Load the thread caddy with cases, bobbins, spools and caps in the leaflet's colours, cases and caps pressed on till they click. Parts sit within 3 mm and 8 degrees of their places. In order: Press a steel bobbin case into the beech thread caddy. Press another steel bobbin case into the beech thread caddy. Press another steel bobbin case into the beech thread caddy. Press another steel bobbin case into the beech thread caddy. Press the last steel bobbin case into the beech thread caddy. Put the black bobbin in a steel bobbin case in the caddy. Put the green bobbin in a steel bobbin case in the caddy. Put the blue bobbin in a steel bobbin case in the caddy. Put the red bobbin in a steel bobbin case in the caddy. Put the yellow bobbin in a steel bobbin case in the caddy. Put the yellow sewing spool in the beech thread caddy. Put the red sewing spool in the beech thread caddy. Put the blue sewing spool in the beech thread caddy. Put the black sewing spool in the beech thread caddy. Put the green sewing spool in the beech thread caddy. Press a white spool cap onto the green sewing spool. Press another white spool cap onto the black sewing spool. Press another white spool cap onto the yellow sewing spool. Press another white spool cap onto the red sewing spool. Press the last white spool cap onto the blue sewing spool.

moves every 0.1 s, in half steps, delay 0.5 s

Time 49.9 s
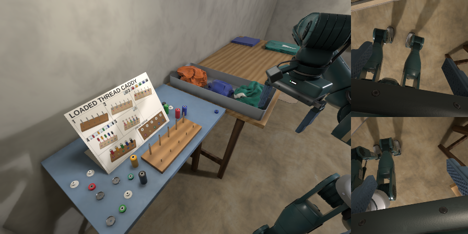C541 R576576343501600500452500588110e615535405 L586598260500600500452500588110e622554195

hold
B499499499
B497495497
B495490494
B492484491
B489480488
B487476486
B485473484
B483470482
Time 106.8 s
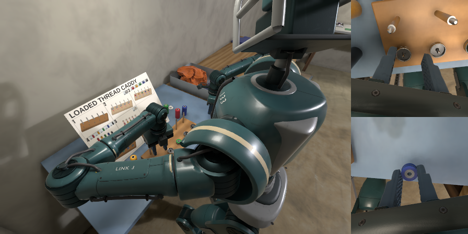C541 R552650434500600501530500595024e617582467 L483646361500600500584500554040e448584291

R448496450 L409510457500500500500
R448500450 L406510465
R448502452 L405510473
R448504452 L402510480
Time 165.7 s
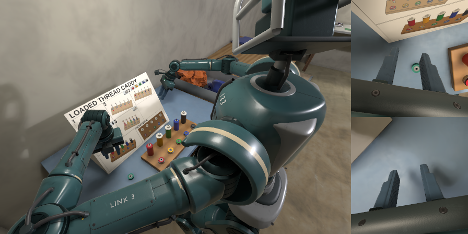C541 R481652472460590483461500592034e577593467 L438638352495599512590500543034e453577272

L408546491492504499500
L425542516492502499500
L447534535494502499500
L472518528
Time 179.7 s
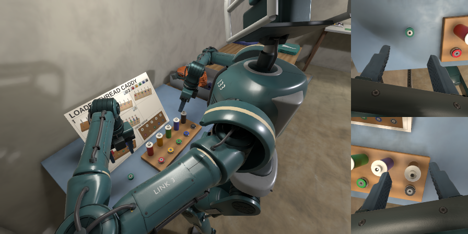C541 R515630426482598504528501596060e560587492 L455625344500600500581500558060e473572270

R519498553
R511500526502502500500
hold
hold
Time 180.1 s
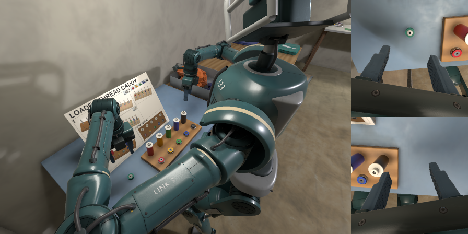C541 R522627442498600500534500594060e574583496 L455625344500600500581500558060e473572270

hold
hold
hold
hold
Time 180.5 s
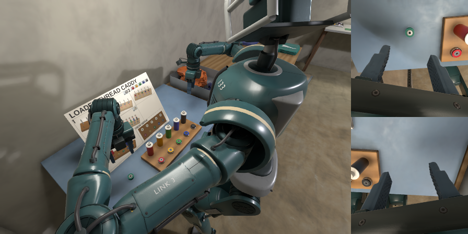C541 R526626454500600500534500594060e587580497 L455625344500600500581500558060e473572270

hold
hold
hold
hold
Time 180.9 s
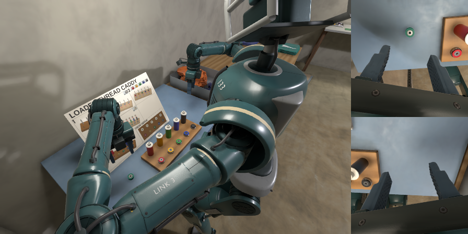C541 R526626453500600500534500594060e587580497 L455625344500600500581500558060e473572270

hold
hold
hold
hold
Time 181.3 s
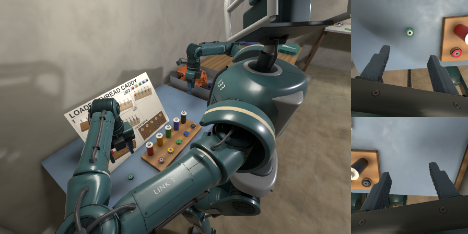C541 R526626453500600500535500594060e587580497 L455625344500600500581500558060e473572270

done
